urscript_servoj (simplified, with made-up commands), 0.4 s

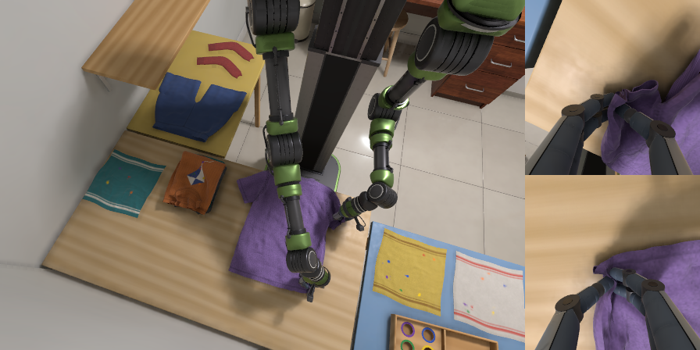R joints -27 38 38 39 -54 96, 642 117 19, 18 1 -98, 0 -100 -1, 0, tips 0 -6 146, 12 5 148, -12 7 145. L joints 7 -22 114 38 -77 109, 356 190 18, 0 0 -100, 49 -87 0, 0, tips 0 10 145, 12 -3 147, -12 -4 147. Torso joints 628. Base. Camera 727 -52 1081, -39 -11 -91, -30 95 1
right: servoj([-0.4719, 0.6669, 0.6596, 0.6866, -0.9449, 1.6733])
right: rq_move(255)
right: set_thumb([0.000, -0.006, 0.146])
right: set_index([0.012, 0.005, 0.148])
right: set_middle([-0.012, 0.007, 0.145])
left: servoj([0.1274, -0.3765, 1.9820, 0.6587, -1.3468, 1.8941])
left: rq_move(255)
left: set_thumb([0.000, 0.010, 0.145])
left: set_index([0.012, -0.003, 0.147])
left: set_middle([-0.012, -0.004, 0.147])
set_torso([0.628])
set_base([0.000, 0.000, 0.0000])

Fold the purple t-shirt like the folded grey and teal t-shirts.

right: servoj([-0.4633, 0.6377, 0.7297, 0.6970, -0.9791, 1.6868])
right: set_thumb([0.000, 0.017, 0.132])
right: set_index([0.012, -0.015, 0.137])
right: set_middle([-0.012, -0.009, 0.138])
left: servoj([0.0961, -0.3797, 2.0366, 0.6467, -1.3939, 1.9303])
left: set_thumb([0.000, -0.012, 0.133])
left: set_index([0.012, 0.015, 0.137])
left: set_middle([-0.012, 0.013, 0.137])
set_base([0.000, 0.000, 0.0002])
